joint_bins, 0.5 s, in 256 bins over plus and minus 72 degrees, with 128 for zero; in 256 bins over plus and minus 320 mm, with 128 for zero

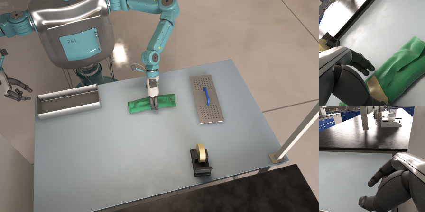R joints 99 96 -77 132 84 -42 74, 478 -290 1021, 20 68 -71, 96 -28 0, 14, tips 15 27 125, 15 67 125, 7 44 74. L joints 116 48 -119 100 64 -43 56, 607 230 851, 0 0 -100, -98 21 0, 73, tips 15 -3 124, 22 -90 126, 4 -91 126. Torso joints 209. Base. Camera 1350 -39 1935, -53 22 -82, 39 92 -1

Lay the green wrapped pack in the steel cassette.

128 128 128 128 128 128 128 36 128 128 128 128 128 128 128 128 128 127 128 128 128 127 128 129 180 128 126 128 128 129 128 128 130 128 128 128 128 128
